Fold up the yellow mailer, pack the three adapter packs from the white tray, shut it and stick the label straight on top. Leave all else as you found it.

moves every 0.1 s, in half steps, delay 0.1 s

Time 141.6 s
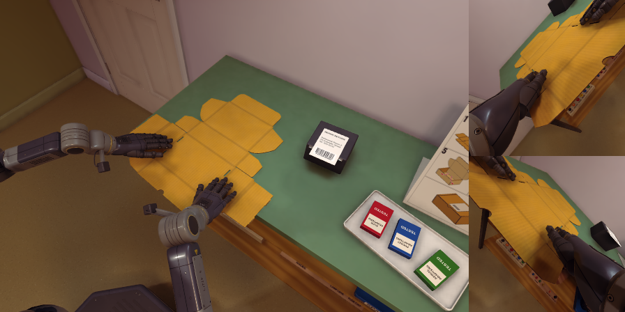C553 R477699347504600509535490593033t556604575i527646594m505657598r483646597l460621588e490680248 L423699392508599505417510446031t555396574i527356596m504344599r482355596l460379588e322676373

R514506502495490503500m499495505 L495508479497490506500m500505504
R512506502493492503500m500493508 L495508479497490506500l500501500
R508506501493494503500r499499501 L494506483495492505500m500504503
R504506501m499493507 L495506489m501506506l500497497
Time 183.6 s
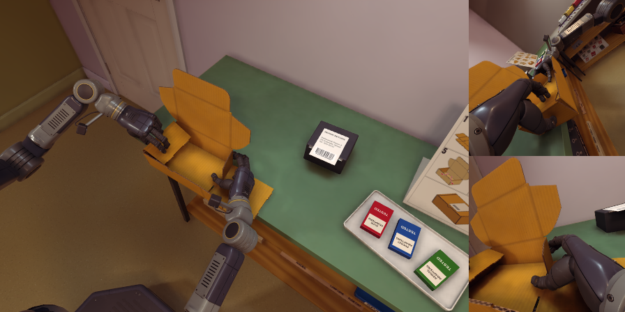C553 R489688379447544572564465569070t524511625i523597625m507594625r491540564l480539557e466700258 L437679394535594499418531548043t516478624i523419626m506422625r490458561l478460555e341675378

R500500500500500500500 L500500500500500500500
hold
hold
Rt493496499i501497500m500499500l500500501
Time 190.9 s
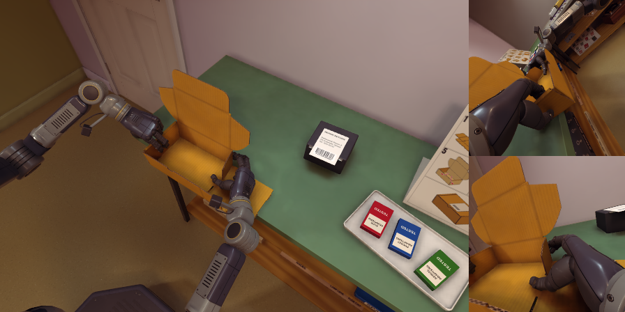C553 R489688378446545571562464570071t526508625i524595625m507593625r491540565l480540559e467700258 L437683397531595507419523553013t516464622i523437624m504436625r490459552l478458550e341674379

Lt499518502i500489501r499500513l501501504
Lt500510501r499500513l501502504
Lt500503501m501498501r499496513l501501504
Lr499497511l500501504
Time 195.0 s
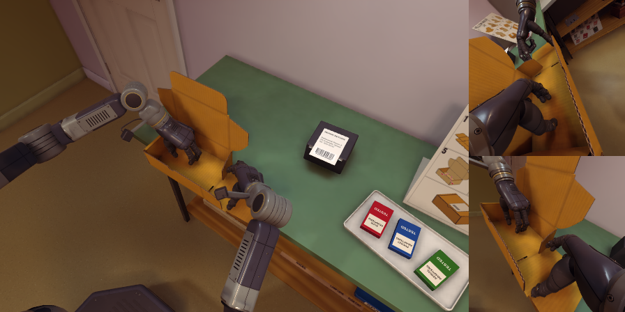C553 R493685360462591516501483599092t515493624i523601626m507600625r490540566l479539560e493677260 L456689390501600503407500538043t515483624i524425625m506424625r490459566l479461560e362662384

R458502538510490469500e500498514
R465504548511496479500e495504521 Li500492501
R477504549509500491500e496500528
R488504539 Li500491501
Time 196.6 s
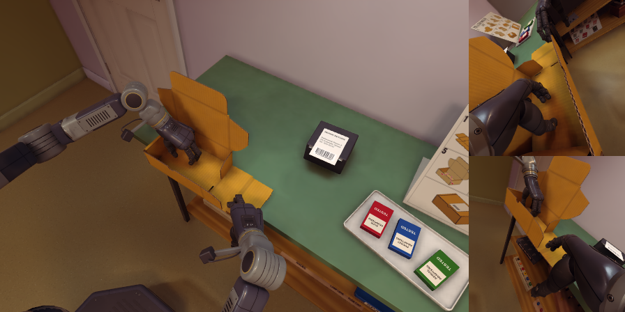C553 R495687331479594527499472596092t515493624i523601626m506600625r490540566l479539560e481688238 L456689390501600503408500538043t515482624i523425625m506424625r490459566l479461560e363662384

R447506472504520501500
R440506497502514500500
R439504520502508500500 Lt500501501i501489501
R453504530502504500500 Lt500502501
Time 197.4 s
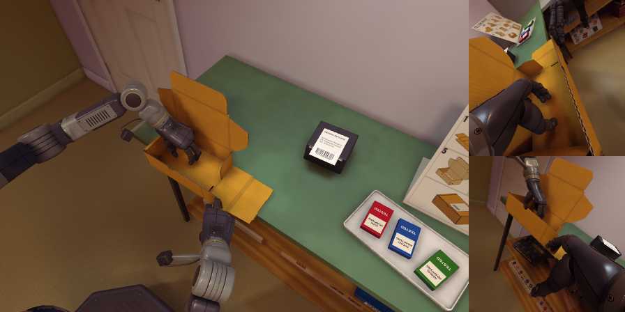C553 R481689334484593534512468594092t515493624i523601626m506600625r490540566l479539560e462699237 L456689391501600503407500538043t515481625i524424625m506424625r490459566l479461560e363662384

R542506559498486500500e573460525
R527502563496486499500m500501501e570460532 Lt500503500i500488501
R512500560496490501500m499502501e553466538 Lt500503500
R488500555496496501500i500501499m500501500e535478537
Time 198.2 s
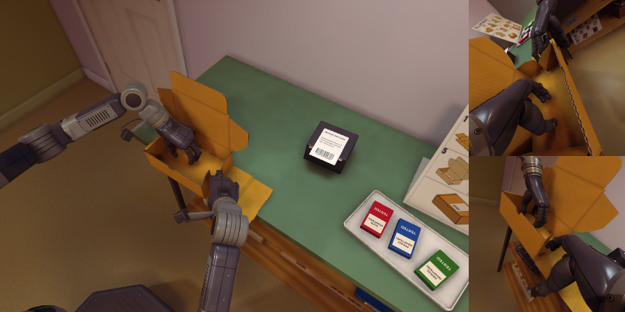C553 R480689355480595525502474597092t515493624i523599625m507601625r490540566l479539560e483688251 L456689390502600503408500538043t515482624i524425625m506424625r490459566l479461560e362662384

R450496495496500501500 Li500486500
R465498493i501501500
R482500495498500500500 Lt499504500
hold
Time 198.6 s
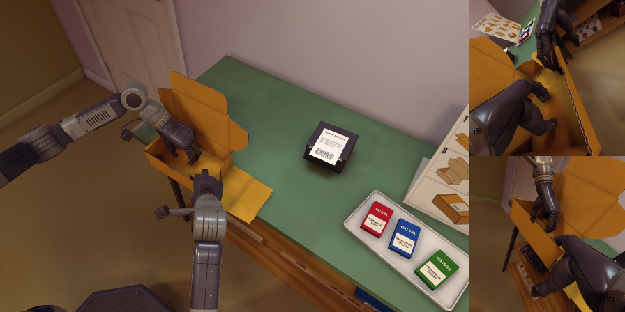C553 R471689355480595523502477597093t515493624i524602625m507601625r490540566l479539560e483689253 L456689391501600503408500538043t515482624i524424625m506424625r490459566l479461560e363662384

Ri500499501 Li501487501
Ri500498501 Lt500504501
hold
Lm500499500
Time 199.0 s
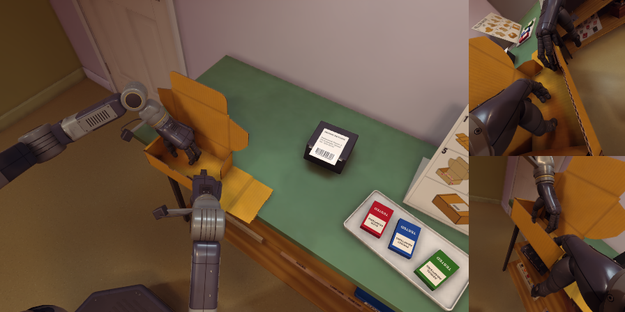C553 R470689355480595523502477597093t515493624i524602625m507601625r490540566l479539560e483688253 L456689391501600503408500538044t515482624i524424625m506424625r490459566l479461560e362662384

R504496501t500505500i500499500m500495500 Lt499505501
R518476505504504503500t500513500m500488500 Li500487502
R536454505507508507500t500512500m500488500e522478501
R544440500505508505500t500511500i500501500m500488500 Lm500501500
R548438493501504504500t500512500m500488500
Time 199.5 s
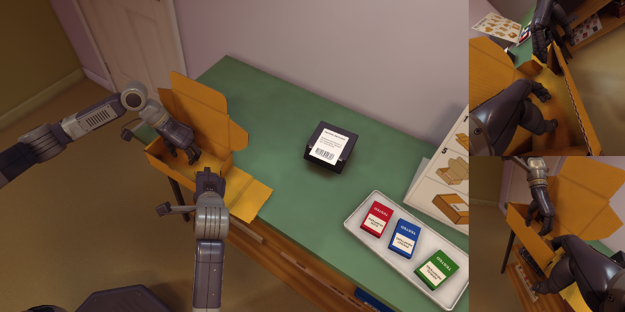C553 R476682355478594526506475597075t515505624i524601625m506589625r490540566l479539560e487684253 L456689391501600503408500538048t515486625i524424626m506423625r490459566l479461560e362662384

R556464478502502514500t500512500m500488500 Lt500501500
R560494460503504525500t500503500i500495501m499500500 Lt501500500
R544522446504506531500t499500500i500496500m500498500 Lt500499500i500487500
R523540437507508533500t500502500i500489500m500497500
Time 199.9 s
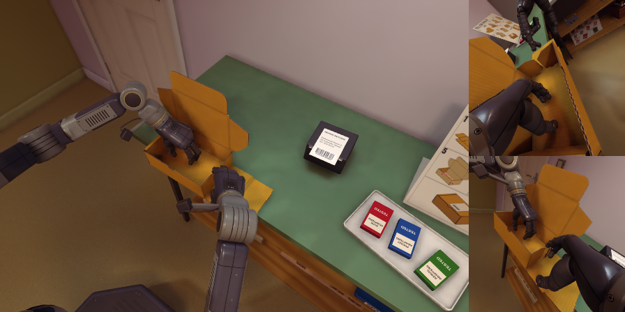C553 R487676349467590528513474596059t515515625i524599626m506580625r490540566l479539560e486685249 L456689391502600503408501538047t515486625i524424626m506424625r490459566l479461560e362662384

R508562428509510534500t500502500i500490499e410568449 Lt500498500
R507578424512514532500t500503500i500490500e385572455 Lt501498500
R521580426515518535500i500489500e380564475 Lt501497499i500487500
R536574430517518535500i500488500e398546494
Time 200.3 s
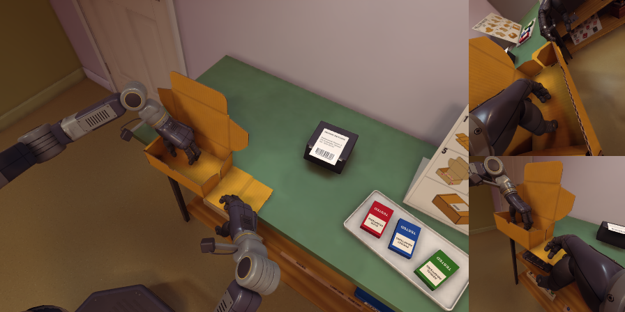C553 R488687335451579538526472592050t515517625i524588625m506576625r490540566l479539560e469697241 L456689391501600503408500538047t514486625i524423626m506424625r490459566l479461560e362662384

R547564442518518533500t500502500i500499500m500498500e431526502 Lt501496499
R546552458514516528500t500501500i500498500m500500501e461514503 Lt501497500i500493501
R538534489509512520500t500501500i500498500m500499500e492504503 Lt501492499i500502500m500503499r500500499l500500499
R529518520506508513500t501506499i500494499m500497499r500500499l500500499e514496502 Lt501486499i499506500m500506499r500500497l500500497
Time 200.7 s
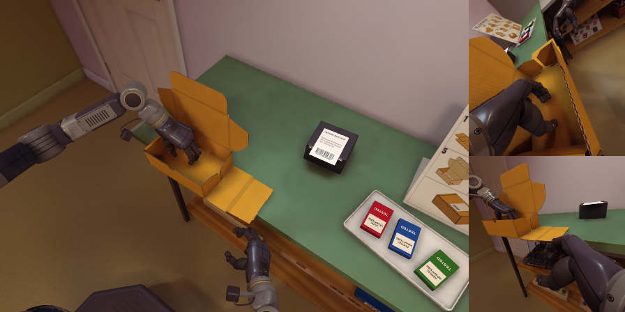C553 R497701323440557556547469583044t515519625i524580626m506575626r490540566l479539560e452704240 L456689391502600503408500538046t515484624i524423625m506424625r490459566l479461560e362662384

R527508540505504509500t500499500i500497500m500501500r499500500l501500500 Lt501484498i499507500m500507499l501500497
R523502548503504507500t500498500 Lt501487499m500503500r500500497
R515486538504504503500m500502500r500500501 Lt501497500i500502500m500499500r500500497l501499497
R504468527503506496500 Lt499512502i500496501m500494501r500500502l500500502
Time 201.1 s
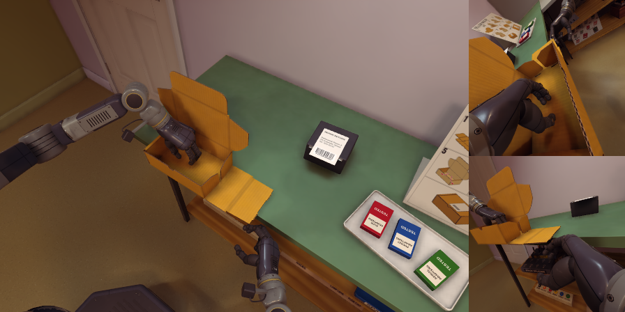C553 R503702330438551560552469580041t515519624i524576625m506575626r490540566l479539560e457702241 L457689390502600503408500538027t516471623i523428625m506431624r490460563l479461557e363662384

R502444531502508488500m500504500 Lt499514502i501494501m500494501r500500502l500500502
R500426540499508480500m500509501 Lt499516502i501493502r500499503l500501503
R488422539497500475500m500509501 Lt500516501i501493501r500500502l500500502
R473420533500492474500m500503500e545480496 Lt499516501i501493501
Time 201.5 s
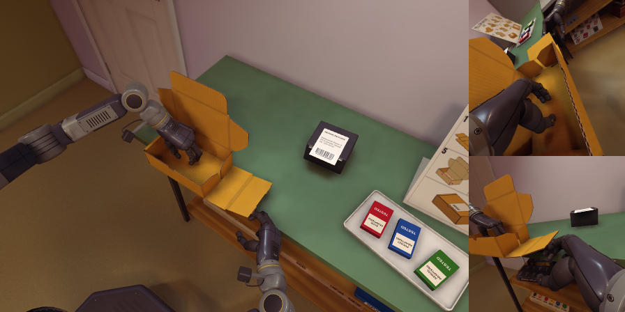C553 R504692337445555563553464577041t515518624i524575626m506573625r490540566l479539560e461701242 L457689390501600503407500538034t515475623i523427625m506425625r490460565l479461558e363662384

R459426531502484472500m500499500e547476499 Lt499514501i500492501
R449436533502478470500 Lt499512501
R448450541505474466500 Lt500511501i500491502
R449462549507472463500
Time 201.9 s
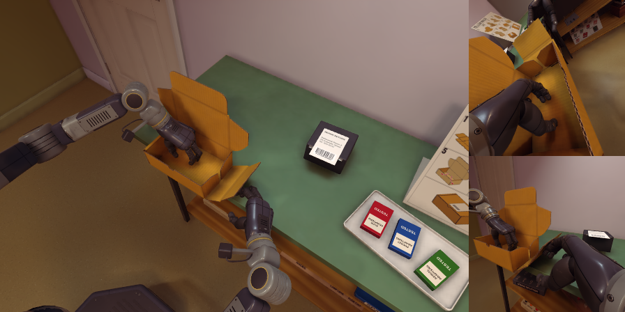C553 R495675345452567557532453582043t515518624i523575626m506576625r490540566l479539560e473695244 L457689390501600503407499538045t515485624i524426625m506424625r490460566l479461559e363662384

R452476554510470461500 Lt500507500m500499500
R456486554512468459500 Lt500502500i500491501
R464494553510464457500 Lt500499500i500491501
R471498550508460457500e548458545 Lt500498500i500490501
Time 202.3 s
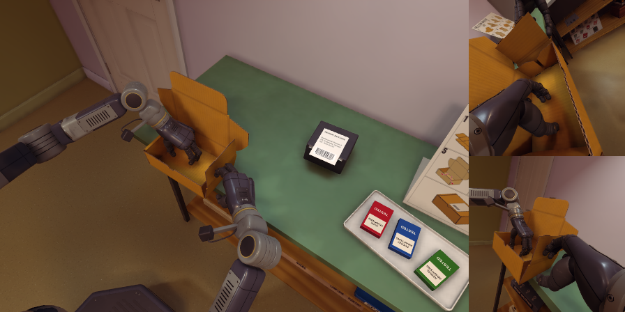C553 R485670356461576552496442581042t515518624i524574625m506576625r490540566l479539560e482689252 L457689390501600503407500538052t515491625i524425625m506423625r490460566l479461559e362662384

R475508545505458454500e546454545 Lt500496500m500501500
R478518541501460454500i501505500e540454548 Lt501495500
R483528536496460455500i501507501e535452549 Lt501493500
R488532527492462460500 Lt501492499i501490501
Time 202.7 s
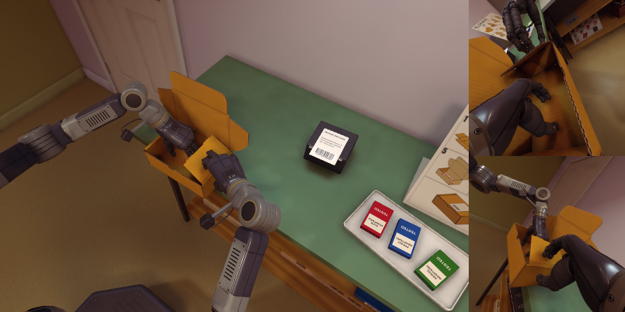C553 R481672364473585546458447573041t515518624i523572625m506576625r490540566l479539560e489681260 L456689390501600503407500538051t515490625i524425625m506424625r490460566l479461559e362662384

R496522514493476475500i501504501 Lt501492499
Ri500501500 Lt501491499
R502504498i500498500 Lt500494500
hold
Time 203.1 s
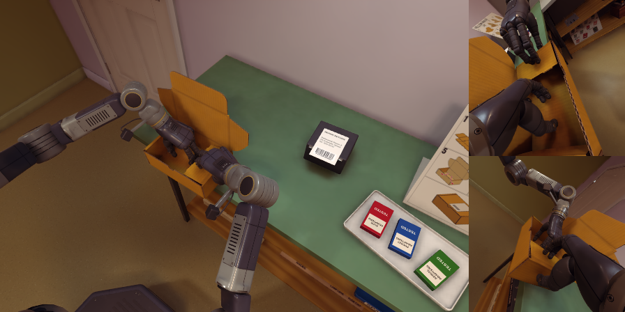C553 R480676367482591538435460565044t515518624i524578626m506576625r490540566l479539560e493674267 L456689391502600503407500538045t515483624i524423625m506424625r490460566l479461559e362662384

R502504500498500500500t500504500i499495500
R502506502499498496500t500505500i499499500 Li500491501
R500510502497494493500t500505500
R500512502497494493500t500504500
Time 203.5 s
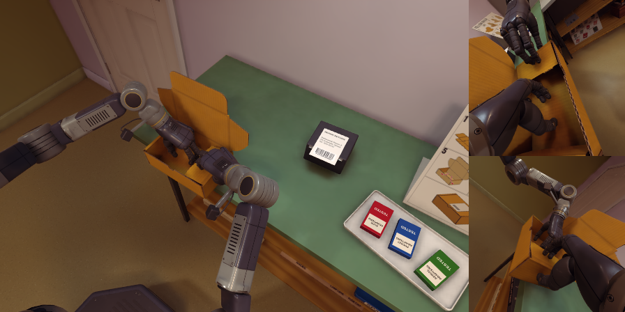C553 R480676367483591538435461565040t515521624i524575626m506576625r490540566l479539560e494674267 L456689391501600503407500538044t515482624i524423625m506424625r490460566l479461559e362662384

R499512504497494493500t500504500
R499512504495494491500t500504500 Li499492501
R500512502495494491500t500500499i500498500
R502514500495494491500t501506498i500495499m500496499r500500499l500500499
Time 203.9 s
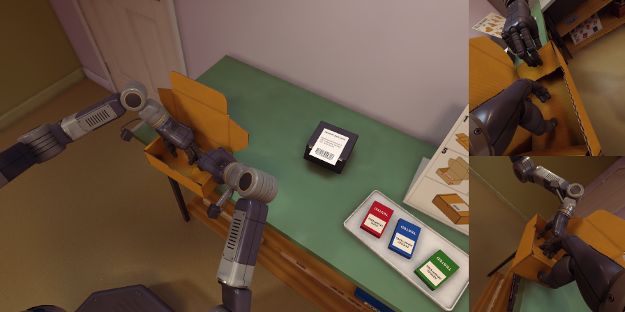C553 R480679367487593535429467562036t515525625i523576626m506576625r490540566l479539560e495672269 L456689391501600503407500538044t515482624i524423625m506424625r490460566l479461559e362662384

R502514500497492493500r500500497l500500498 Lt500497501i500492502
R502514500497492493500l500500497
R504514501495494491500t500503500r500500497 Lt500498500
R504514501495494491500t500502500r500501498l500501498 L500526500
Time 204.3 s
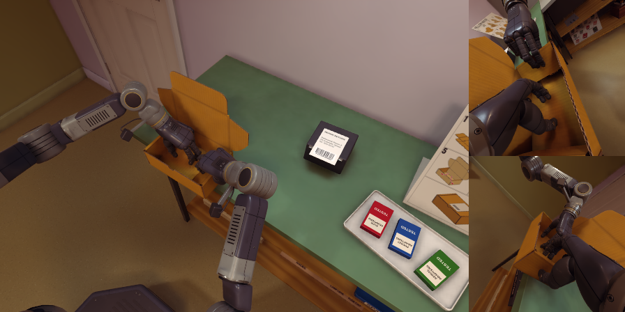C553 R480680367489594532425471559031t516528623i523574625m506573625r490540564l479539558e495671270 L456689391501600503408500538043t515482625i523424626m506424625r490460566l479461559e362662384

R504514501497494492500
R504514499497494492500t500502500i500496500m500498500r500501499
R504512499495494493500t500504500l500500499 Li500490500
R504508499t500505499i500496500m500497500r500501498 Lt501500500
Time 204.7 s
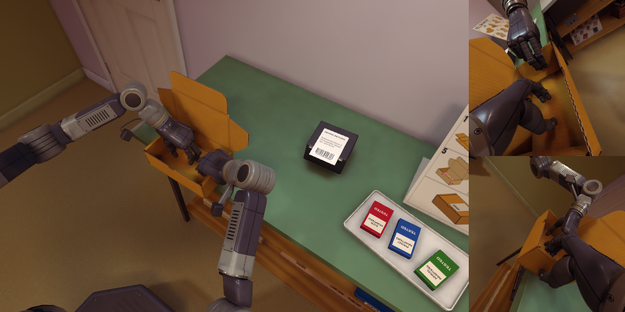C553 R481683367494596529420478556027t516530623i523573625m506572624r490541562l479540556e496669272 L456689391502600503408501538042t515481625i523425626m506424625r490460566l479461559e362662384

Rt500506498i500495499m500496499l500500498
Rt500507498i500494499m500495499r500500498l500501498 Lt500501500
Ri499494499m500495499r500500498
Rt501507498i499494499l500501499 Li501490501
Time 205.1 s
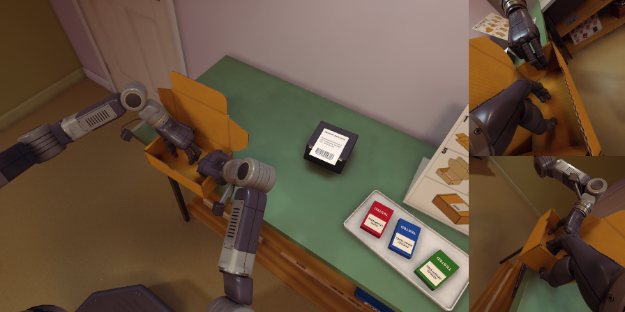C553 R482684367495596528419480555022t516533622i524570625m506570624r490542560l478540554e496669272 L456689391501600503408500538042t515481624i523424625m506424625r490460566l479461559e362662384

Rt501509498i499494499m500496499 Lt500501500
Rt501511497i500494499m500495499 Lt500502500
Rt501512497 Lt500502500
Rt501513496i499493498m500494498r500500501l501499501
Rt501514495i499491498m500493498
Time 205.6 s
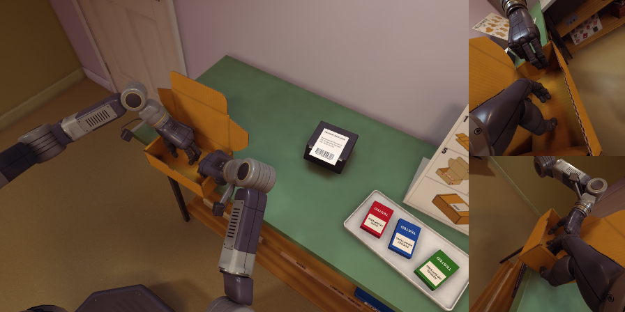C553 R482684367495596528419480555017t516535623i523568625m506567624r490542559l479540554e496669272 L456689391502600503407500538043t515482624i524424625m506424625r490460566l479461559e362662384

Rt501515495m500492498
Rt502516494i499490497 Lt500502500
Rt502518494i499490498m499491497
Rt502519493i499489497m499490496 Lt500503501i500489501
Rt502520492i499489497r500500499
R500502502t502521491i499488496m500489496l500501499 Li500488501
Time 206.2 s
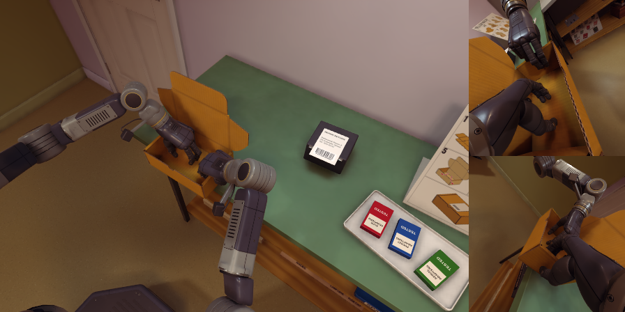C553 R482684367495596528419480555017t516535623i524567625m506567624r490542560l479540554e496669272 L456689391502600503407501538043t515482624i524425625m506424625r490460566l479461559e362662384

Rt503522491i498487497
Rt503523491
Rt503524489i498487496m499488495 Lt500504500
Rt503526489i499486496r499500499
hold
Rt503527487i498485495m499487495l500500499 Li500487500
Rt503528487r500501499
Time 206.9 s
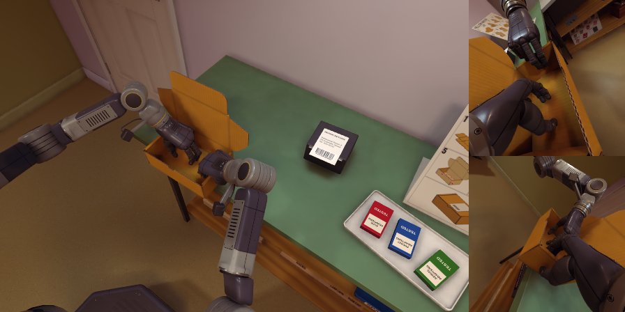C553 R482684367495596528419480555016t516535623i524566625m506566624r490542558l478541553e496669272 L456689391501600503408500538044t515483624i524424625m506424625r490460566l479461559e362662384

Rt504529486i498484495m500486494
Rt504530485
hold
R500502500504500503500t504532484i498483494m499485493r500500499 Li501487501
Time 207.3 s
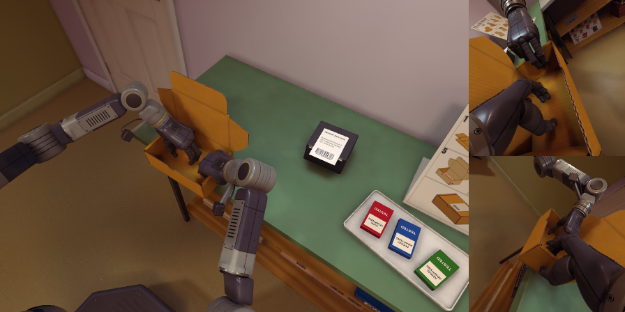C553 R482684367495596528419480555015t516536623i524566625m507566624r490543557l478541552e496669272 L456689390501600503408500538044t515483624i523424625m506424625r490460566l479461559e363662384

R502502500509500509500 Lt501504501
R502502500512500518500t504533483i497482493m499484493l500501499
R502500498513500520500 Li501487502
R502500500514500518500
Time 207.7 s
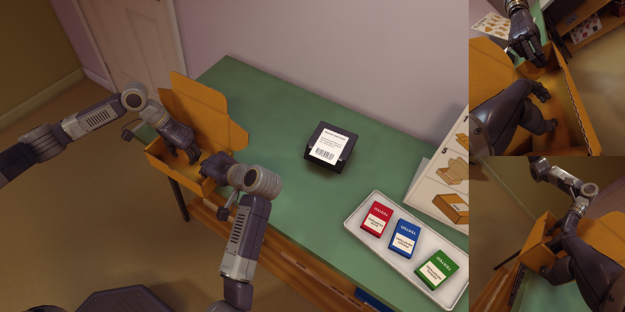C553 R482684367485592535422467553014t516536623i523565625m507565624r490543557l478542551e494673270 L457689390501600503408500538045t515483625i524423625m506424625r490460566l479461559e363662384

R502500500512500518500e491518491
R502500500510500516500 Lt500501500i500491501
R500500502508500513500
R500500502505500511500 Li500495500
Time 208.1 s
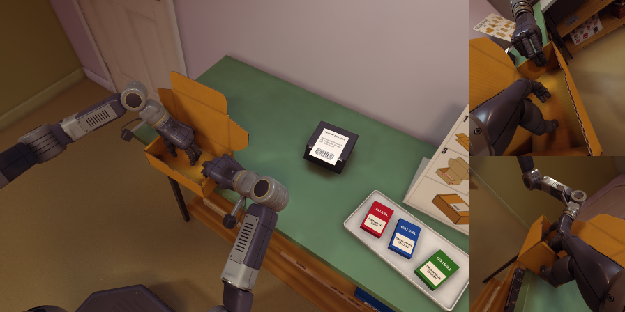C553 R482683367477588541425457551012t516537622i523563624m507564624r490543557l478542551e492676268 L457689390502600503408501538050t515485625i524418626m506424625r490460566l479461559e362662384

Rt505532483i499487495r500500499 Lt500499500i500496500
R497500504502500502500 Lt500498500i500497500
Rt505533482i499489496m499487494 Li499499500
Lt500497500i499500500
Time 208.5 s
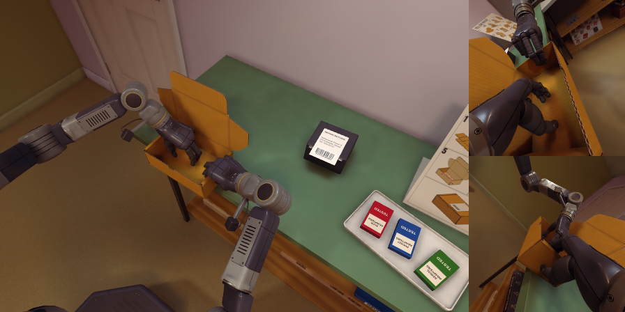C553 R483684366475587543427454550006t516540622i523559623m507561623r490543557l478542551e491677268 L457689390502600503407500538050t515486625i524418626m506424625r490460566l479461559e362662384

Lt500496500i499501500
Lt500495499i499502500
Lt500494499i500503500
hold
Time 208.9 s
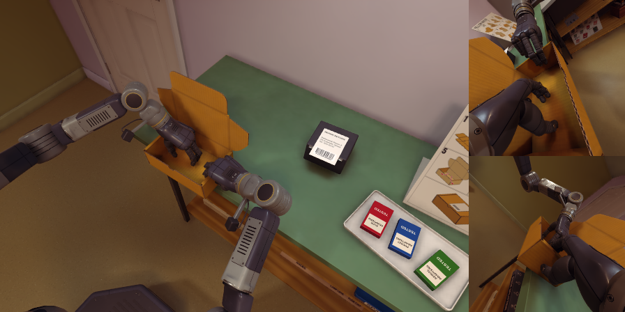C553 R483684366475587543427454550005t516540622i523560623m507561623r490543556l478542551e491677268 L457689390502600503407500538048t515484624i524419625m506424625r490460566l479461559e363662384

Lt501494499i500504500
Li499505500
Lt501495500i499506500
hold
Rt504531483i498488496m498485493 Li499507500
Li499508500
Lt501497500
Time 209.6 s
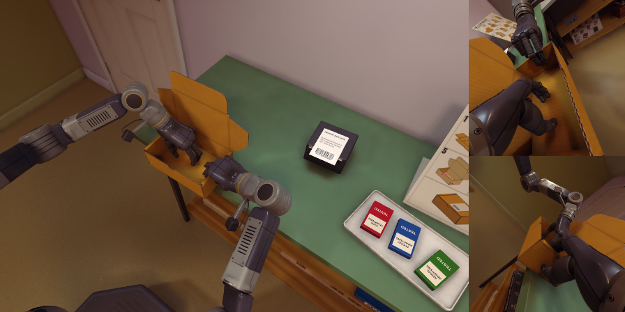C553 R483684366475587543427454550005t515540622i523559624m505561624r490543556l478542551e491677268 L457689390502600503407500538045t515482624i524420625m506424625r490460566l479461559e363662384

Li499509500
Lt501498500i500509500
Lt501499501
Lt500500501
Lt500500501i500508500
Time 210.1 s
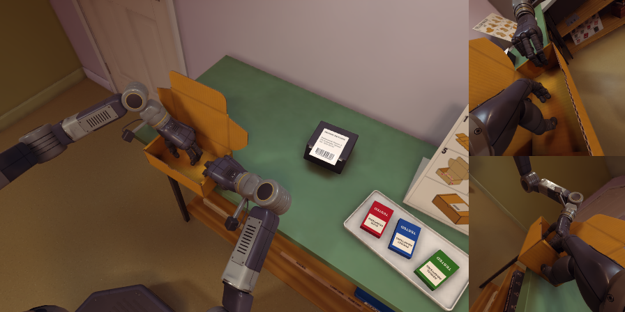C553 R482684367474587543427454550005t515541622i523560624m504561624r490543556l478542551e491677268 L457689390502600503407501538042t515480624i524422626m506424625r490460566l479461559e363662384

Lt500501500
Li500509499
Lt500502500
hold
Lt500502500
hold
R496498501498500498500
R495502503492500487500 Lt500502500
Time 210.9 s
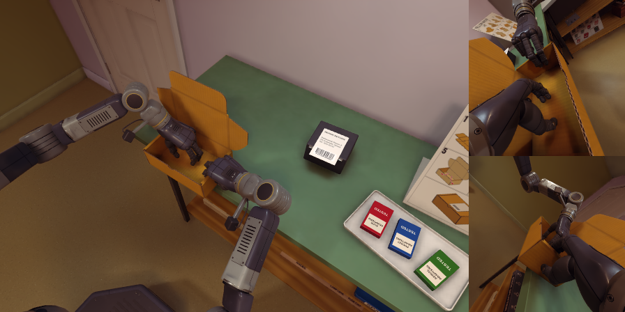C553 R482684367474587543427454550005t515541622i523560624m504561624r490543556l478542551e491677268 L458689390502600503407500537043t515482624i524424625m506424625r490460566l479461559e363662384

R493508505485500478500
R491514505481500475500t505529484m501484491
R491520507481500475500
R491526507484498482500t504527485i498485494m500483490 Lt500502501
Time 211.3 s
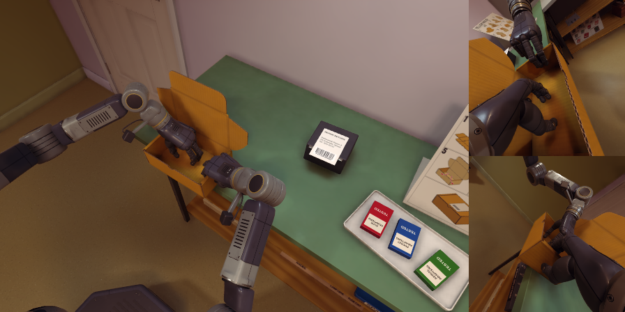C553 R483684367488593535421470554004t516543621i523561624m506562624r490542554l478542551e495672270 L458689390502600503407501537044t515482624i524424625m506424625r490460566l479461559e363662384

R491530505488498488500t504528484i498484494m499484493
hold
hold
R492516503e505488505 L491496505t500503500e497486506
